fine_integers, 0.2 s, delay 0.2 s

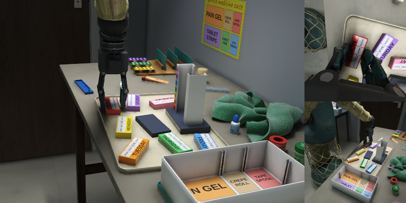R 584 163 36, 0 0 -100, 100 6 0, 46. Camera 555 -831 419, 14 92 -36, 99 -13 5
58423,16297,3602,-21508,-22895,3,4613

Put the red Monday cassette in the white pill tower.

58447,16308,3346,-21513,-22884,-7,3710
